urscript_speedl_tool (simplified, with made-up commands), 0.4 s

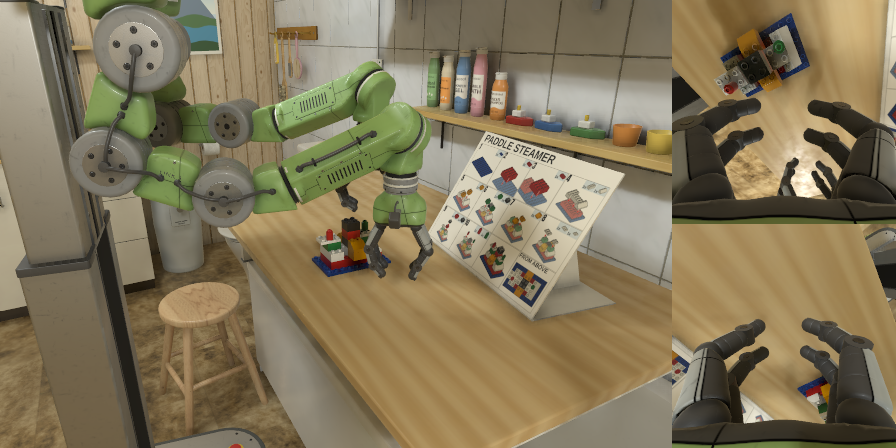R 106 405 811, 0 100 0, -98 0 20, 40, tips 18 -28 146, 18 28 146, -18 27 146, -18 -27 146. L 64 351 988, -1 100 0, 100 1 -6, 47, tips 18 31 133, 18 -31 134, -18 -31 134, -18 31 133. Base. Camera 1360, -1 36 93, 100 2 0

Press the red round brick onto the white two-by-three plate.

right: speedl(in_tool([0.001, -0.001, 0.000, 0.00, 0.00, 0.00]), a=5)
right: rq_move(174)
right: set_thumb([0.000, 0.000, 0.000])
right: set_index([0.000, 0.000, 0.000])
right: set_middle([0.000, 0.000, 0.000])
right: set_ring([0.000, 0.000, 0.000])
left: speedl(in_tool([0.008, 0.194, 0.004, -0.01, 0.01, -0.11]), a=5)
left: rq_move(117)
left: set_thumb([0.000, 0.014, 0.020])
left: set_index([0.000, -0.011, 0.015])
left: set_middle([0.000, -0.012, 0.015])
left: set_ring([0.000, 0.012, 0.015])
set_base([0.000, 0.000, 0.000])
